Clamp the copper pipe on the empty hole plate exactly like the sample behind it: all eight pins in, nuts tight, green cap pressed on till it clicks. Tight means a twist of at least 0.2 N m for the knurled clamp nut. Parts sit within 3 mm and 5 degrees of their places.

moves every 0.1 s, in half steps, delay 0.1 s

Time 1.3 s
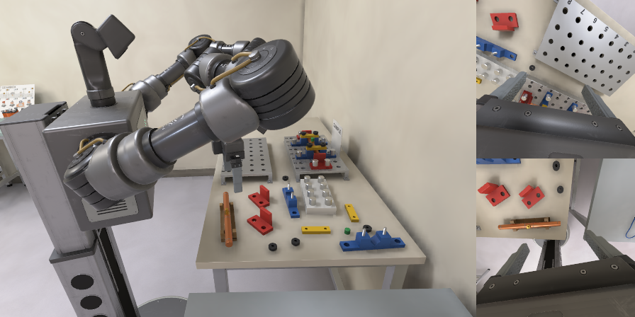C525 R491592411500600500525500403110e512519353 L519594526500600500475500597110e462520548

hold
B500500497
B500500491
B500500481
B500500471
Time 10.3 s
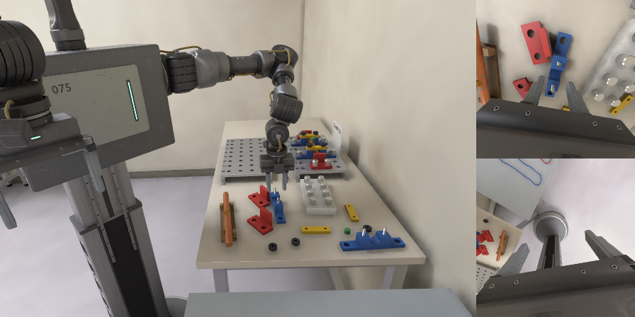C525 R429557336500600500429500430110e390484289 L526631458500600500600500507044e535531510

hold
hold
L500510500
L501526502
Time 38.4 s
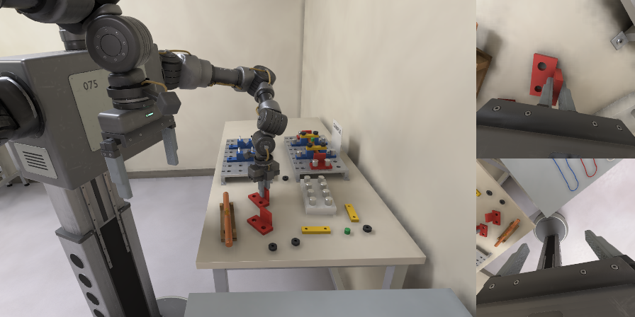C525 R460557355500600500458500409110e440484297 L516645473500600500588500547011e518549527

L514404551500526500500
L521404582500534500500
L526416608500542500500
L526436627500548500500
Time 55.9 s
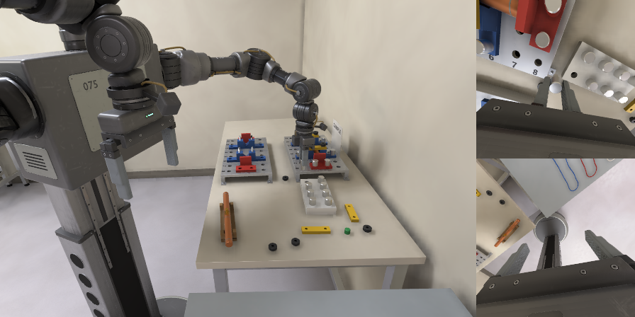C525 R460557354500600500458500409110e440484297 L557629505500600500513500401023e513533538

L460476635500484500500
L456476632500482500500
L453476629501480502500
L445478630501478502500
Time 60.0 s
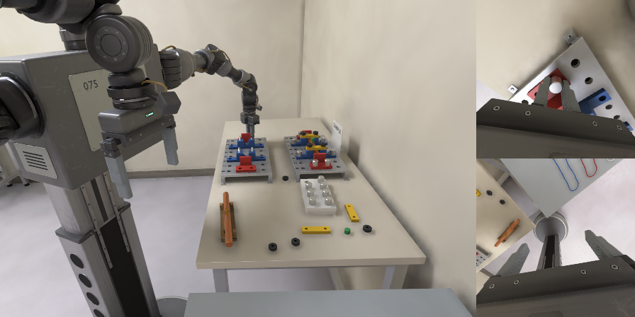C525 R460557355500600500458500409110e440484297 L507637602500600500557500418024e467530570

hold
hold
L499492498
L499476498
L498458501
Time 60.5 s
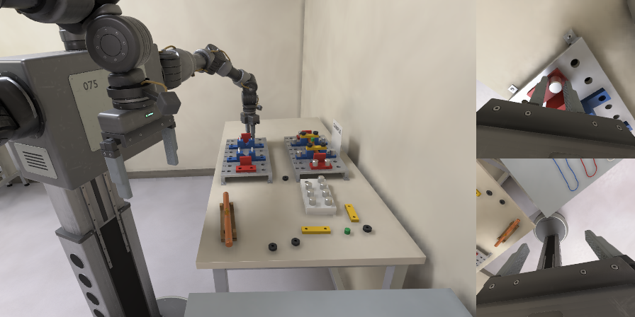C525 R460557355500600500458500409110e440484297 L507636602500600500557500418032e467530570

L500444500
L506444487500498500503e474492508
L520456465500496500500e482494502
L538472434500494500500e496498501
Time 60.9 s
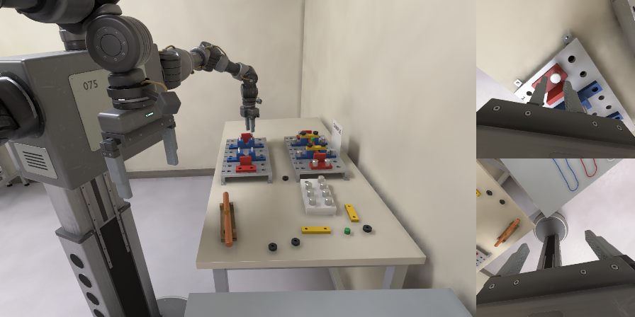C525 R459557355500600500458500409110e440484297 L508626601500600500558500418035e462527571

L554488407501490502500
L565498388500486500500
L565504380498484501500
L564508376498482501500
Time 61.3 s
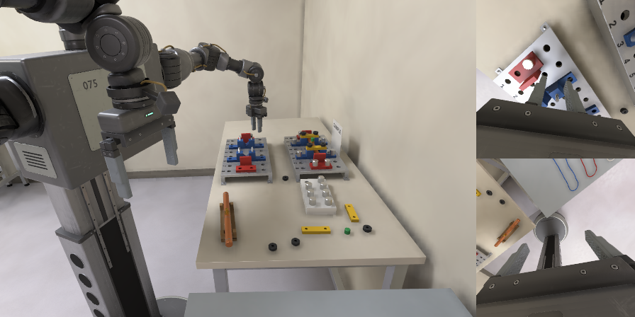C525 R459557355500600500458500409110e440484297 L517623585500600501563501422035e464527571

L561512375498480501500
L560512377499476498500
L558514373499474498500
L555514373500472500500
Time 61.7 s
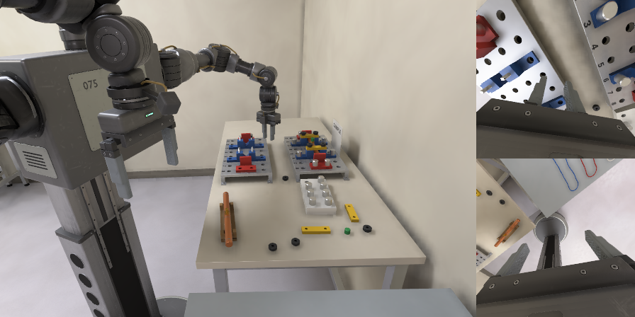C525 R460557355500600500458500409110e440484297 L530625559500600500573500432035e476529567

L553514376500472500500
L551514375500472500500
L549516374498472501500
L546516374498474501500e585508432
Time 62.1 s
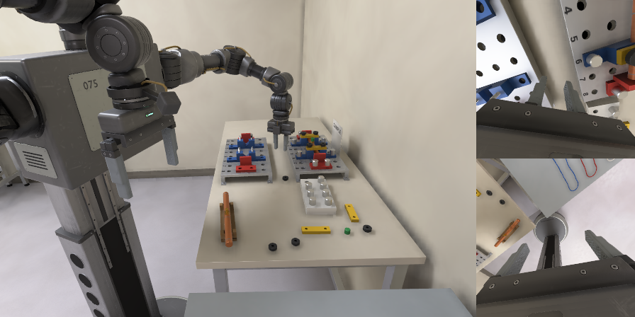C525 R460557355500600500458500409110e440484297 L540628537500600501584500446035e493531557

L545516372500476500500
L545514372499478498500
L543516369500480500500
L538514372500484500500
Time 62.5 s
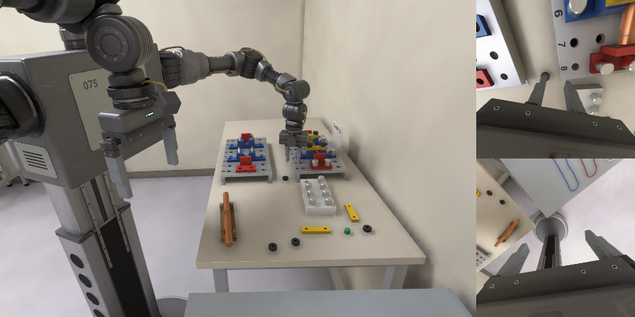C525 R460557355500600500458500409110e440484297 L550631507500600500593500464035e510534542

L533514380500488500500
L526512399499490498500
L519508423e535506436
L511504455500496500500
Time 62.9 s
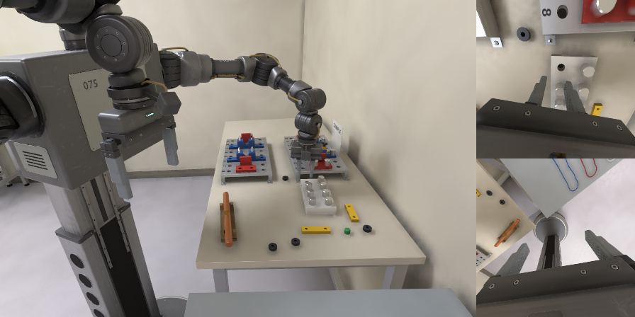C525 R460557354500600500458500409110e440484297 L557635483500600500596501473035e522538524

L507500481
hold
hold
hold
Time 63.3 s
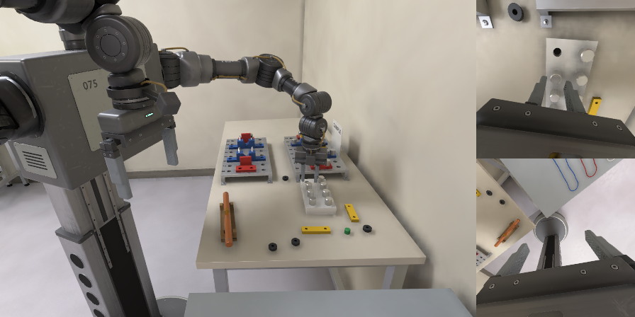C525 R460557354500600500458500409110e440484297 L559635477499600500597501475035e525538518

L498514501
L498530501
L499540503
L501536502499500498500
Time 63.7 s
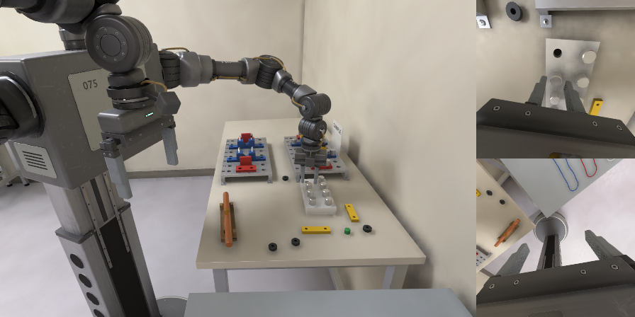C525 R459557354500600500458500409110e440484297 L559638477499600500597501475035e525540518

L500522500
hold
L499500498
L498500501500500500465
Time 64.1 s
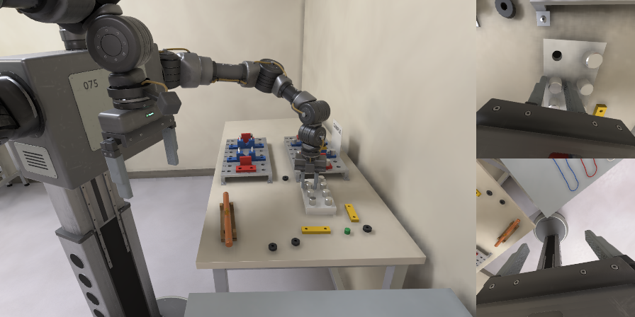C525 R460557355500600500458500409110e440484297 L559643477500600500597500475035e524543517

hold
L500500500
hold
hold
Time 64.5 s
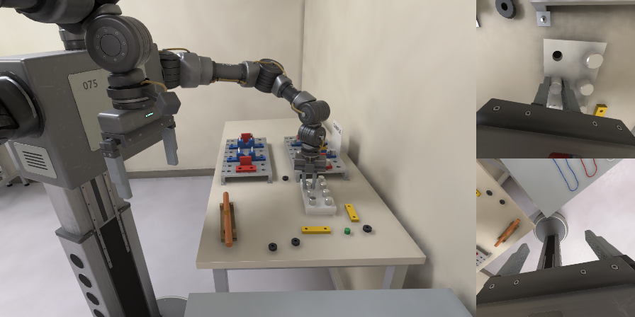C525 R460557354500600500458500409110e440484297 L559643477500600500597500475023e524543517

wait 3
L500482500
L500464500
L498448504
L492444513
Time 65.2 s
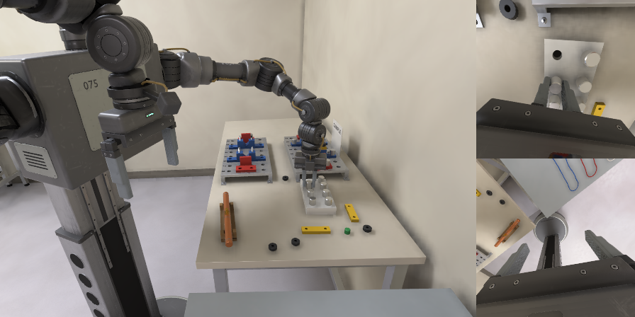C525 R460557355500600500458500409110e440484297 L559640477500600500597500475023e524541518

L479448540
L464458569
L450464598
L442466612
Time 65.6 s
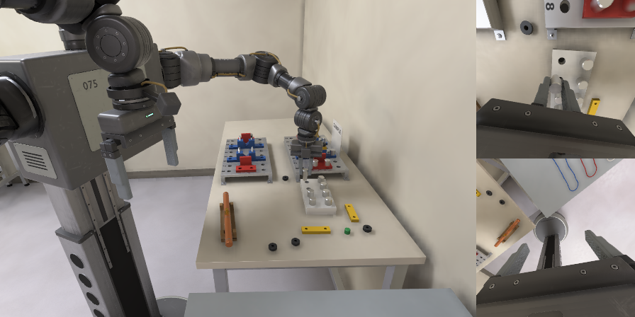C525 R460557354500600500458500409110e440484297 L556631483500600500597500475023e520535528

L438466620
L439468615
L439468615
L439468617
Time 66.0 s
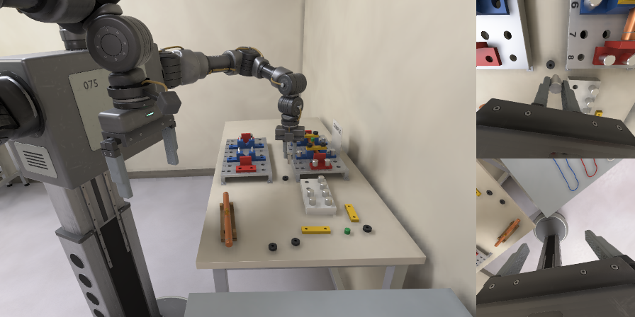C525 R460556355500600500458500409110e440484297 L543623508501600500597499475023e504531548

L438468620
L439470617
L437472618e397496551
L439474617e398494546
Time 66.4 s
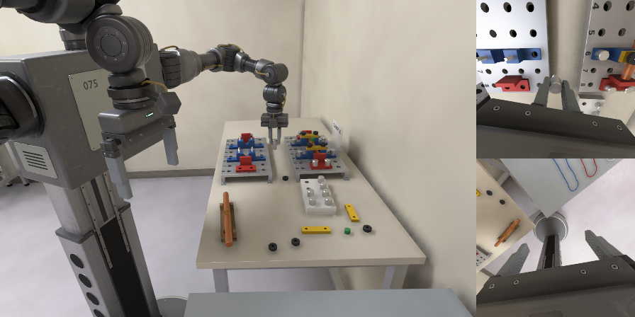C525 R460557355500600500458500409110e440484297 L531617533500600500597500475023e483529563

Re499500498 L437476618e403480535
L438476620e413456524
L437482618e426436515
L438486620e438428508
